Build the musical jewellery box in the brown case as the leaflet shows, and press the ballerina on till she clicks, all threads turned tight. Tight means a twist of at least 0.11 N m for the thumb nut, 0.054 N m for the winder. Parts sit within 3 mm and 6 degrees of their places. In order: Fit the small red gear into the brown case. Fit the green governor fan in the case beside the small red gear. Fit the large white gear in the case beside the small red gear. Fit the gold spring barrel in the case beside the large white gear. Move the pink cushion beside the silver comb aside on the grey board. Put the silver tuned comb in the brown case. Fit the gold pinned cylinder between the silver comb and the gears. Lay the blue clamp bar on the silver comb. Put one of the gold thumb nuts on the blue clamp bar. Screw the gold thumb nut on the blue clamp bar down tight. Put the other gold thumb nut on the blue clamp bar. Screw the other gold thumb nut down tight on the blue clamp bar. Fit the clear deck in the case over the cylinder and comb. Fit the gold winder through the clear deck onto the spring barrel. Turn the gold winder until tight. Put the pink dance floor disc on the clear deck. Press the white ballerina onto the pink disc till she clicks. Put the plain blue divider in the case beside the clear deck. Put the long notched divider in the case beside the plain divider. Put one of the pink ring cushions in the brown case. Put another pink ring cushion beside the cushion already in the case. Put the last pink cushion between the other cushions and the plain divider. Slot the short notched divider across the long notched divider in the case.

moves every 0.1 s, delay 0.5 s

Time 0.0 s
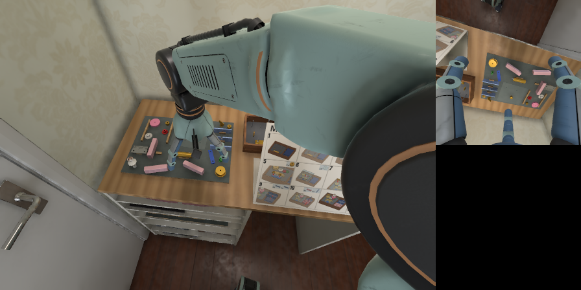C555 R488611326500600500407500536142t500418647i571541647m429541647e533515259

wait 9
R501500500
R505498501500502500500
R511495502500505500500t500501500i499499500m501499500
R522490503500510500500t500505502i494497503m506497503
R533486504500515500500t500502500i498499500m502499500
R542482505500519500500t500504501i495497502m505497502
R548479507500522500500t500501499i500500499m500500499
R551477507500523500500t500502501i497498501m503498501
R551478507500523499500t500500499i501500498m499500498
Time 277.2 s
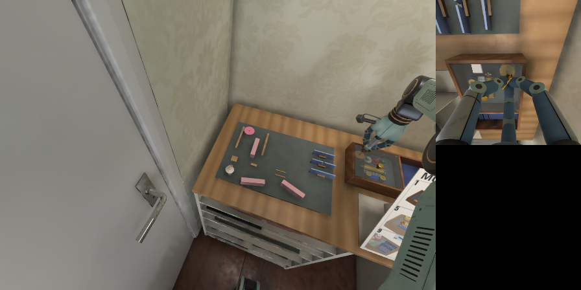C555 R641649354500600499579501561002t500490647i506505646m494505646e596557287

R500502500
hold
hold
R501501500500524500500
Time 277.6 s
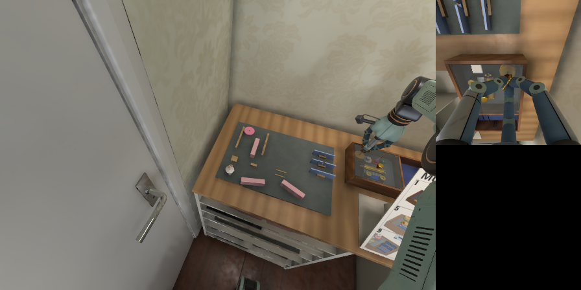C555 R641650354500600499579501561002t500490647i506505646m494506646e596557287

R501501499500549500500
R501501499500558500500
R501501498500559500500
R501501498500559500500
R501501498500556500500t500508496i493494495m507494496
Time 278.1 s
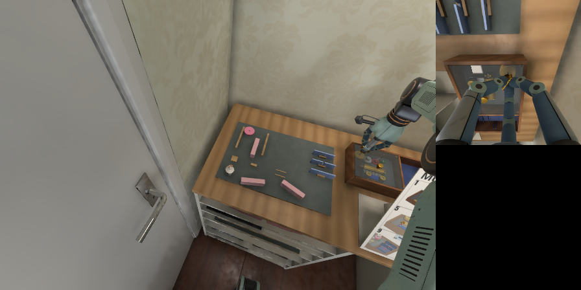C555 R641650354500600499579501561002t500490647i506506646m494506646e596557287

R501501499500534500500t500503499i497498499m502498499
R501501499500512500500t500499500i501501500m499501500
Rt500497500i503502500m497502500
R500501500t500495500i504503500m496502500
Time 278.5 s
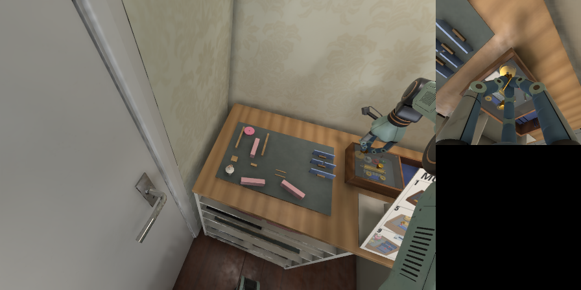C555 R641650353499600499599501488002t500490647i506505646m494506646e596557287

Rt500487499i512506500m488506501
Rt500488498i511505500m489505500
Rt500493499m492503500
Rt500499500m496501500
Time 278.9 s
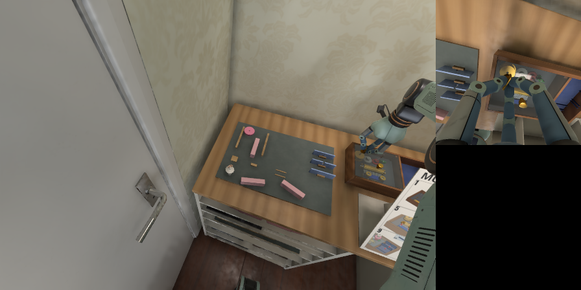C555 R642650353499600500579501439004t500489648i507506647m493506646e597556286

Ri502500500
Rt500501500
hold
hold
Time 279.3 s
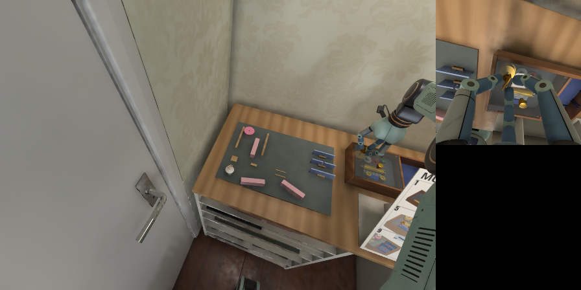C555 R641651353499600500580501440027t500476647i517511647m483511646e596556286

R494499491
R488498484500499499500
R486497485
R487499490
R487501497
R486500502
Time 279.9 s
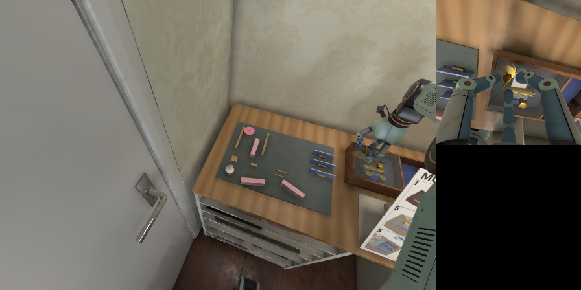C555 R641651352499600500580501440030t500477647i520511647m481512646e596554285

R488500508
R492500513
R499500515
R505501514i502497500
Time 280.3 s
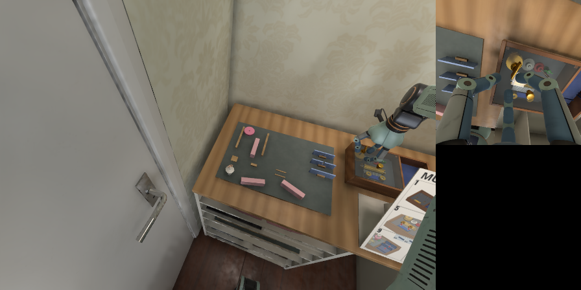C555 R636650347500600500580500440030t500477647i520512647m481512646e592547283

R510501510
R513502505i504499501
R514501500
R512501495i504502502
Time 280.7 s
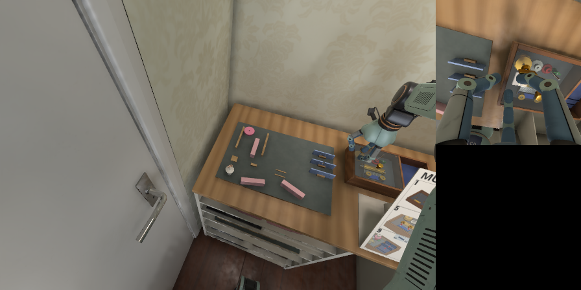C555 R631650351500600500580500440029t500477647i518513646m481512646e591549285

R509500491
R505500488i502503501
R500500487i500503501
R495500488i499503500
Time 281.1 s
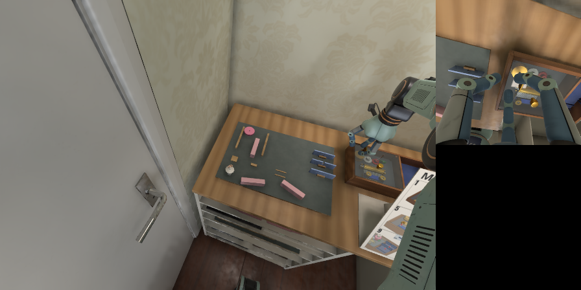C555 R635650354500600500580500440028t500477647i518509646m481512646e593553287

R491499491i497503500
R488500494i496502499
R486500500
R486500506i496498498
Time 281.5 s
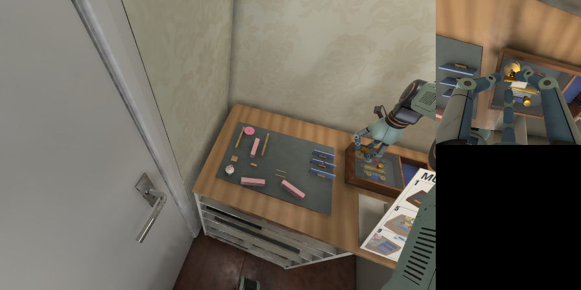C555 R639650351500600500580500440031t500477647i523510647m481512646e595552285

R490500511
R496500514i497496498
R503501514
R508501512i502497500
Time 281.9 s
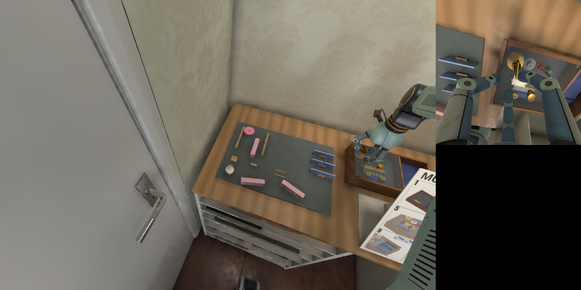C555 R635650347500600500580500440032t500477647i523514648m481512646e593547283

R512501507i504497501
R514501502i505498502
R513501497i505500503
R511501493i505502503
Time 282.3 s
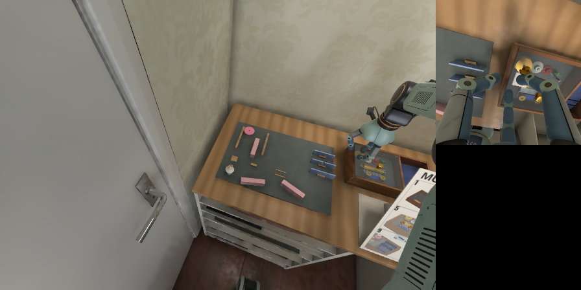C555 R632650351500600500580500440029t500477647i516514645m481512646e591548285

R507500489i503503502
R502500487i502504501
R496500488
R492500490i498504500
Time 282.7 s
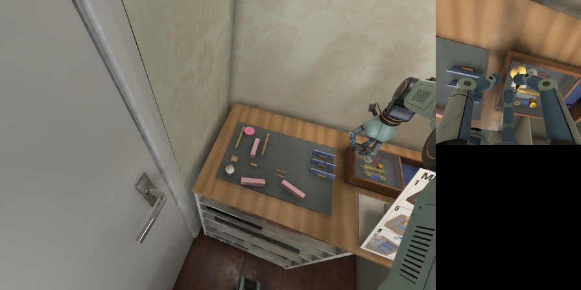C555 R636650354500600500580500440027t500477647i517508645m481512646e593553287

R489500493i497503499
R487500497i496501499
R486500504i496499498
R488500509i496498498
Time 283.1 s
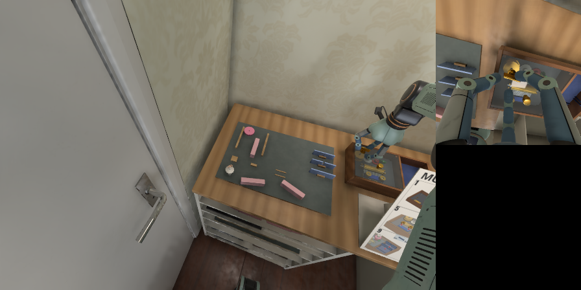C555 R639650350500600500580500440031t500477647i523509648m481512646e595552285

R494500513i496496498
R500500515
R506501513
R511501509i503497501
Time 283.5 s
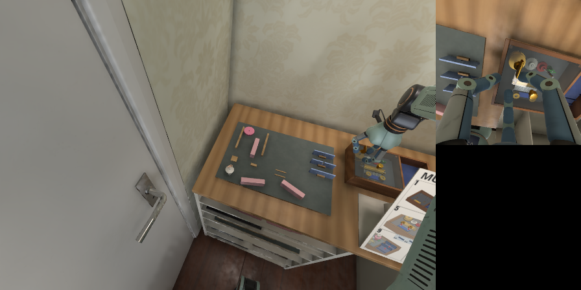C555 R634650347500600500580500440033t500477647i522515648m481512646e592547283

R514501504i505498502
R514501499i506499502
R512501494i505501502
R508500491i504503502
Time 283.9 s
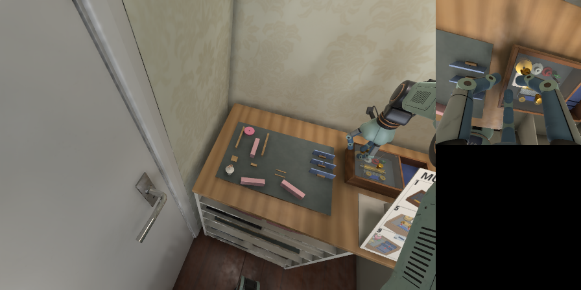C555 R632650352500600500580500440028t500477647i515513645m481512646e591550286

R503500488i503504502
R499500487i501504501
R494500488i499504500
R490500491i497503499
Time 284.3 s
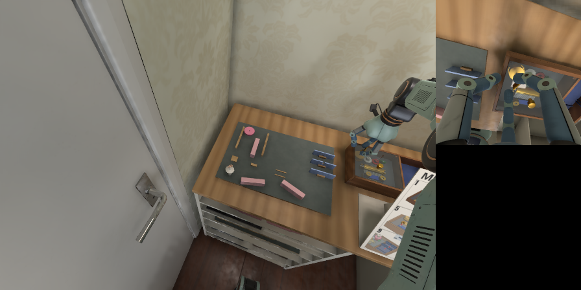C555 R637650353500600500580500440028t500477647i519508646m481512646e594554286

R487500496i496502499
R486500501i496500499
R487500507i496498499
R491500513i496497498
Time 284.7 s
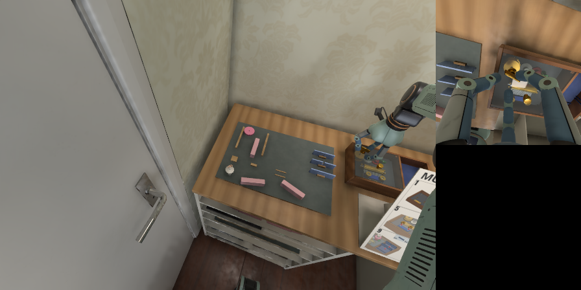C555 R638651349500600500580500440032t500477647i524510648m481512646e594551284

R498500515i497496498
R504501514
R510501510i502497501
R513502506i504497501
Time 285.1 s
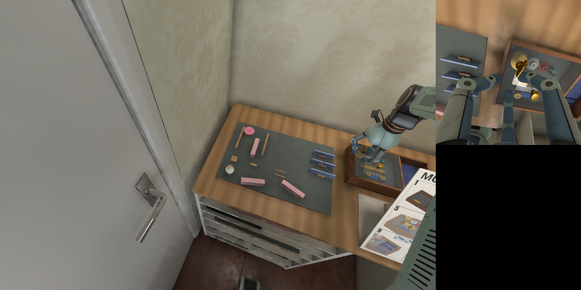C555 R633651348500600500580500440032t500477647i522515648m481512646e591547284

R513501501i506499502
R512501497i506501502
R508500496i505503502
Ri504503502
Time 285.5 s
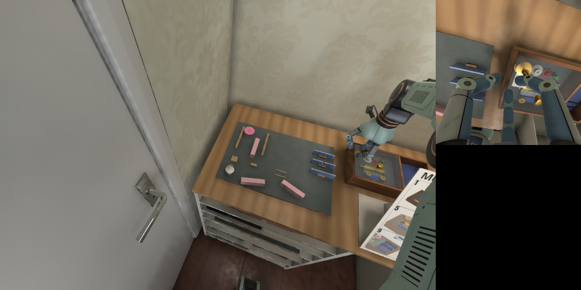C555 R633650353500600500580500440027t500477647i515512645m481512646e592552286

Ri502503501
Ri501503501
R501500500i500503500
R502500499i499503500
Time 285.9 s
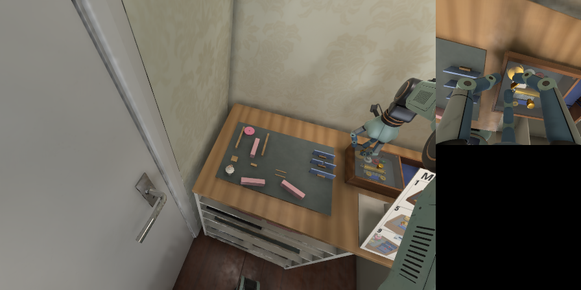C555 R637651354500600500580500440028t500477647i519508646m481512646e594554286

R502500497i499503500
R502500495i499503500
R502500495i499502500
R501500497i498502500
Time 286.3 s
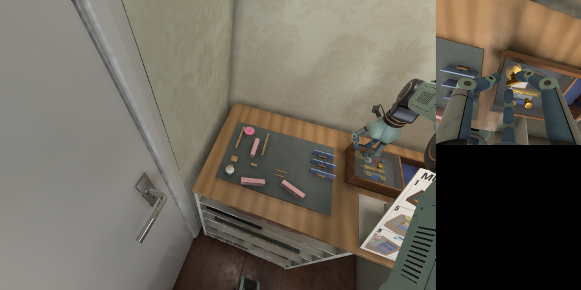C555 R638651353500600500580500440031t500477647i522510647m481512646e594554286

hold
hold
R500500498i497501500
R500500496
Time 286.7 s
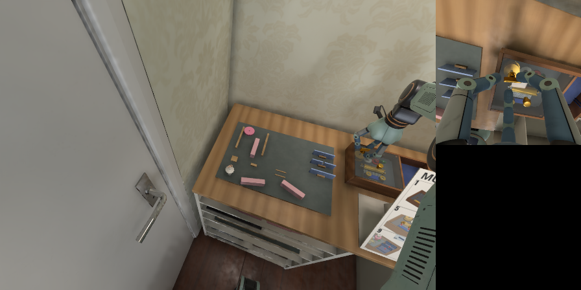C555 R639651352500600500580500440031t500477647i522512647m481512646e595553286

R500500494i497500499
R499500494
Ri495501498
hold
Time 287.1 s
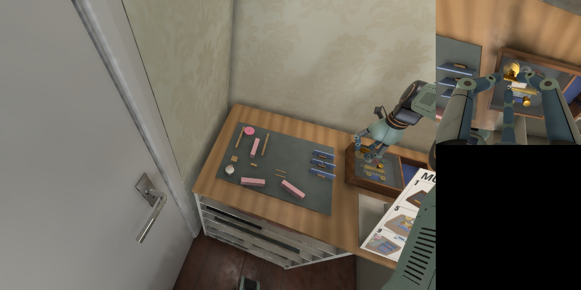C555 R639651351500600500580500440031t500477647i521513647m481512646e595553285

Ri492502498
hold
R500500498i491502498
R499500497i490502498
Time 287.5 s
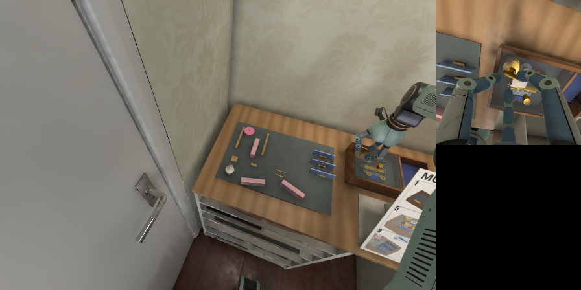C555 R639650350500600500580500440032t500477647i524511648m481512646e595551284

R498501495
Ri489502497
Ri488502497
Ri487502497
Ri486502496
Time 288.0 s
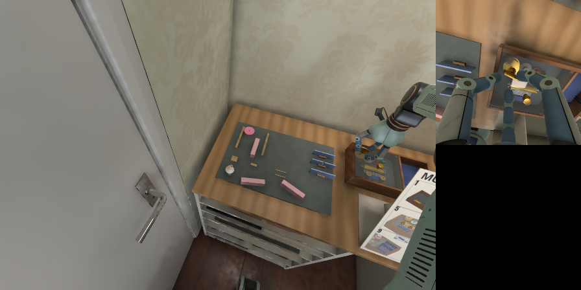C555 R639651350500600500580500441032t500477647i524511647m481512646e595551284

R500500498t500499500i487503496m499500500
R501499503i486503496
R501497508i486503496
R501497507
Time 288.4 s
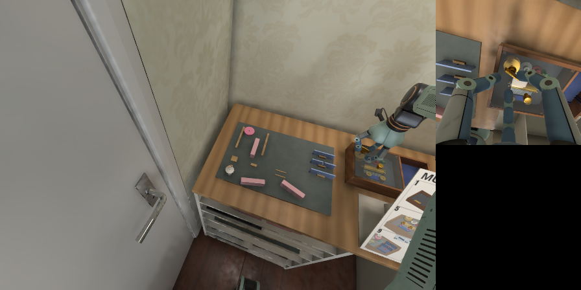C555 R638651349500600500580500441032t500477647i524511647m481512646e594550284

hold
Ri494501498
Ri497498498
R499499499i498497499
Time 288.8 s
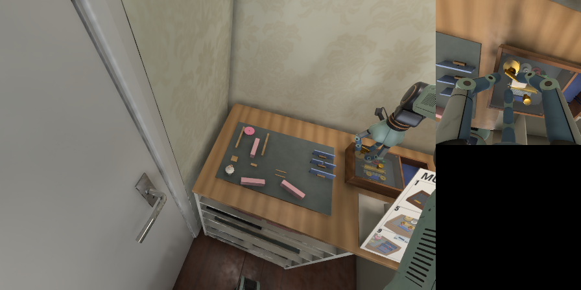C555 R639650350500600500580500441031t500476647i519514647m480512646e595551284

R499494499i499497499
R497488501500499500500t500499500i500500499m498501500
R486487505500495500500i503499500
R472490509500490500500t500496500i509500502m496502500
R457496513500485500500t500497500i509500502
R447502516500481500500t500496500i508501502m497502500
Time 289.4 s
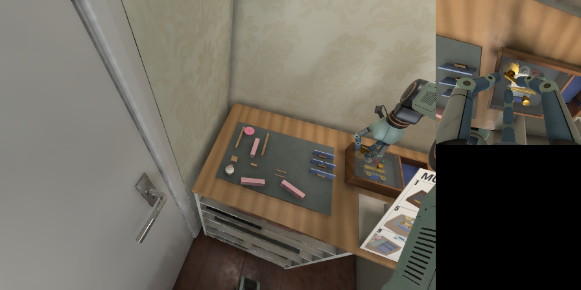C555 R639650352500600500580500440030t500476647i515515645m480512646e595553285

R443506519500479500500
R441507520500478500500t500497500i504502500m497502500
R442506520500479500500m498501500
R442506520500479500500t500498500i503501500m498501500
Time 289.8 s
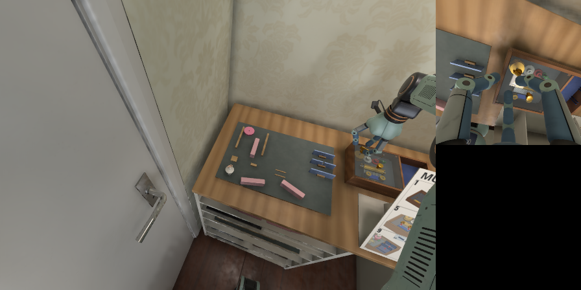C555 R633645354500600500585500447033t500475647i517513645m478513646e591549285

R441507521500479501500
R443507521500479501500t500498500i502501500m498501500
R443507521500479500500
R442506522500478500500t500498500i502501500m498501500
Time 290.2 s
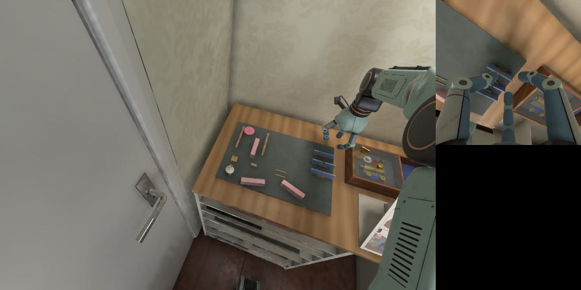C555 R609647361500600500597500475042t500470647i525515647m475515646e580547289

R442506521500479501500i501501500
R443507521501479501500t500498500i501501500
R445507520501480500500t500499500m499501500
R449506519500481500500t500499500i501501500m499501500
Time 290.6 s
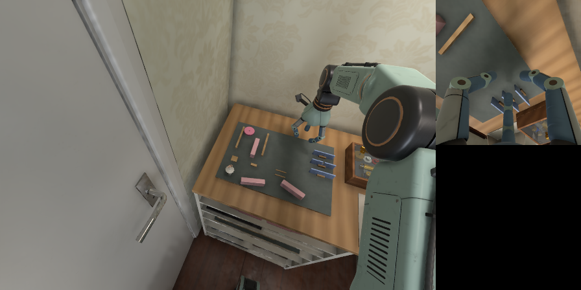C555 R584650370500600500600500506047t500468647i527516647m473516647e568549294

R457505516500484501500
R466504513501488501500
R477502508501492500500
R486501505500495500500
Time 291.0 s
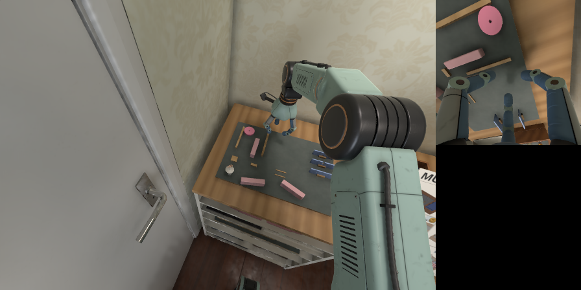C555 R559652380500600500593500537051t500466647i529517647m471517647e556557300

R494501503
hold
hold
hold
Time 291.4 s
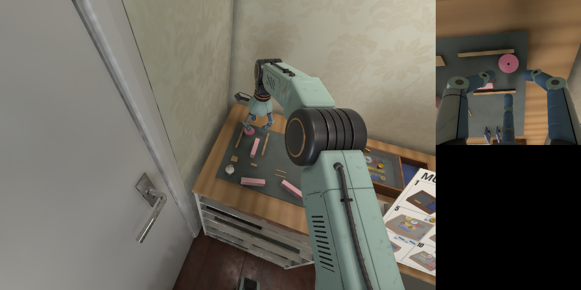C555 R541655387500600500581500558053t500465647i530517647m470517647e546568304

R501506500
R501513500
R501520501
R501524501
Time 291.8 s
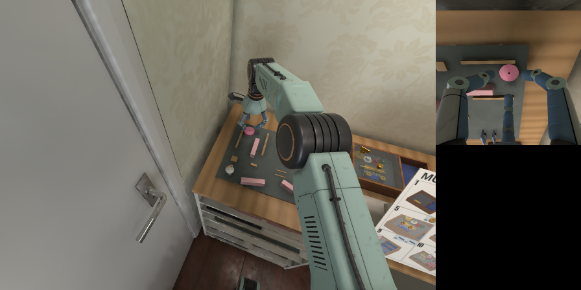C555 R537655389500600500579500562053t500465647i530518647m470517647e544572305

R501521501
R501513500
R500506500
Rt500498500
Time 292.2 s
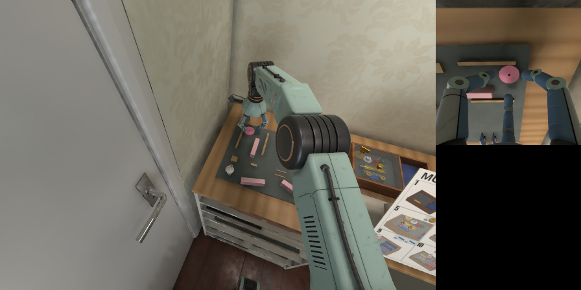C555 R537659389500600500579500562053t500465647i530518647m470517647e544573305

hold
Rt500504500i496497500m504497500
hold
Ri496497500
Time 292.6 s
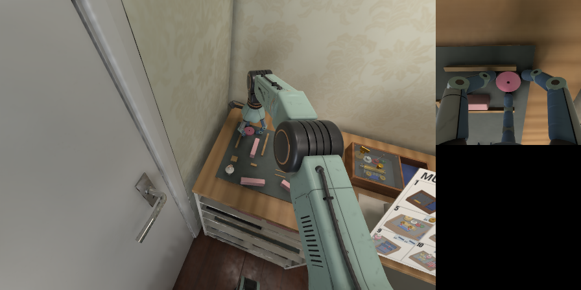C555 R538666389500600500579500562053t500467646i530518647m470517647e544578306

Rt500504500i496498500m505498500
Rt500505500i496498500m505497500
Rt500499500i499500500
Rt500501500i497498499m503498499
Rt500505498i493496497m507496497
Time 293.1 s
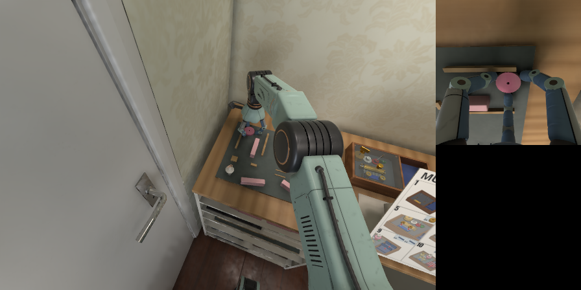C555 R538666389500600500579500562046t500470646i527515647m472516647e544578306

Rt500507498i492495497m508496497
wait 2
R500495500
R501489500500499500500
R509485497
R520484494500499500500
R535483490500498500500
